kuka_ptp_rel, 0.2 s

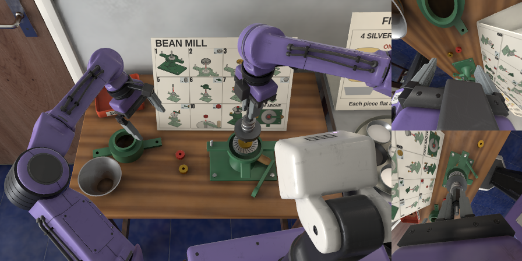R joints 128 23 79 92 -17 -115 -5, 448 -34 278, 0 0 -100, -94 -35 0, 18. L joints 129 37 40 79 -1 -96 93, 538 225 161, -22 -36 -91, 72 -69 10, 94. Torso joints 628. Base. Camera -34 160 979, 54 -6 -84, -16 -99 -3

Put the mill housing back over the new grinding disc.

R: PTP_REL {A1 -0.12, A2 -0.50, A3 -0.05, A4 -0.31, A5 -0.09, A6 0.12, A7 0.05}
R: GRIP(0.4)
L: PTP_REL {A1 -7.15, A2 0.46, A3 -0.86, A4 -12.14, A5 7.34, A6 -7.94, A7 -0.71}
